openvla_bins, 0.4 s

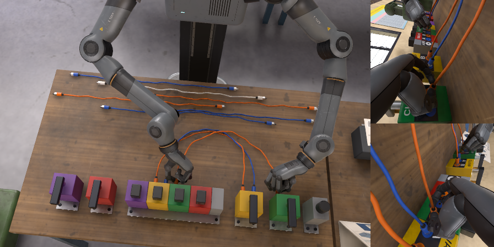R -32 207 1218, -27 90 34, 96 26 8, 0, tips 14 34 106, 25 56 109, 6 45 64, -14 43 56. L 319 238 1211, -14 92 38, 97 4 25, 1, tips 15 -33 108, 25 -56 110, 6 -45 64, -14 -43 56. Base. Camera 1234, 2 -43 -90

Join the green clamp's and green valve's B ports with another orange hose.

126 132 130 129 112 131 1 128 128 128 128 128 128 128 128 128 128 128 128 128 131 127 128 129 129 0 128 128 128 128 128 128 128 128 128 128 128 128 128 128 128
